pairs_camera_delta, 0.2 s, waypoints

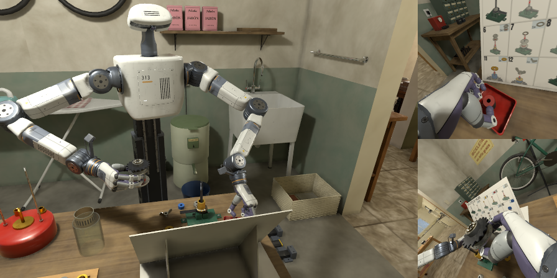R -239 125 883, 92 9 38, 32 42 -85, 32, tips 14 20 124, 23 66 125, 5 67 125, -10 43 56, -22 42 51. L 115 310 961, -29 95 7, -75 -28 61, 25, tips 16 -19 106, 17 -74 108, 6 -44 74, -10 -40 66, -22 -39 60. Base. Camera 1470, 1 -92 -40

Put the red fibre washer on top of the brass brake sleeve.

R: position x=+0 y=-1 z=+0 grip=-15 thumb thumb_x=+5 thumb_y=+35 thumb_z=-12 index index_x=-1 index_y=-15 index_z=-5 middle middle_x=+0 middle_y=-21 middle_z=-10 ring ring_x=+0 ring_y=+0 ring_z=+0 little little_x=+1 little_y=-1 little_z=+1 | L: position x=+1 y=+3 z=+2 grip=+1 thumb thumb_x=+0 thumb_y=+0 thumb_z=+0 index index_x=+0 index_y=+0 index_z=-1 middle middle_x=-1 middle_y=+0 middle_z=+0 ring ring_x=-1 ring_y=+0 ring_z=+0 little little_x=+0 little_y=+0 little_z=+0 | base forward=+0 left=+0 turn_left=+0.0
